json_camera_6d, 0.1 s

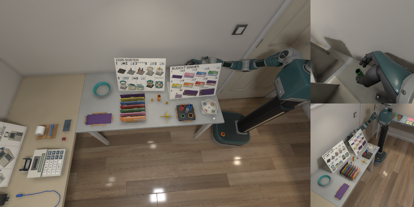R 303 -334 1366, -75 57 33, -42 -80 42, 36, tips 15 22 124, 24 73 125, 7 73 125, -10 40 65, -22 39 59. Base. Camera 1151, 1 -45 -89
{"arm": {"position": [0.303, -0.334, 1.366], "rotation": [-0.506, -0.175, -0.845, -0.421, -0.804, 0.419], "gripper": 0.036, "thumb": [0.015, 0.022, 0.124], "index": [0.024, 0.073, 0.125], "middle": [0.007, 0.073, 0.125], "ring": [-0.010, 0.040, 0.065], "little": [-0.022, 0.039, 0.059]}, "base": [0.000, 0.000, 0.000]}

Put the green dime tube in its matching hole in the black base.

{"arm": {"position": [0.292, -0.326, 1.379], "rotation": [-0.503, -0.170, -0.848, -0.422, -0.808, 0.412], "gripper": 0.033, "thumb": [0.015, 0.026, 0.124], "index": [0.024, 0.071, 0.125], "middle": [0.007, 0.071, 0.125], "ring": [-0.010, 0.040, 0.066], "little": [-0.022, 0.039, 0.059]}, "base": [0.000, 0.000, 0.000]}
